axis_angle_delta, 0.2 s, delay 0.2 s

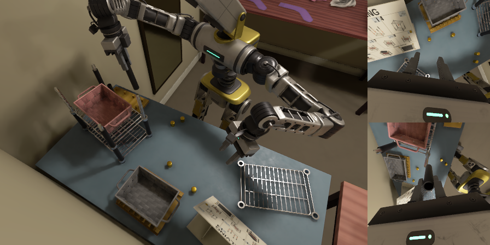R 461 -142 474, -2 17 -99, -82 -56 -8, 24. L 418 334 329, 38 -17 -91, -42 -91 -1, 44. Base. Camera 733 463 986, -38 -42 -82, -71 70 -2

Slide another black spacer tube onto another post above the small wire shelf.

right position: 1.0 3.0 0.1; rotation: -0.93 -0.07 -0.36 10.0; gripper: 2.0
left position: 0.0 0.0 0.1; rotation: -0.82 -0.39 -0.42 0.1
base: 0.0 0.0 0.0
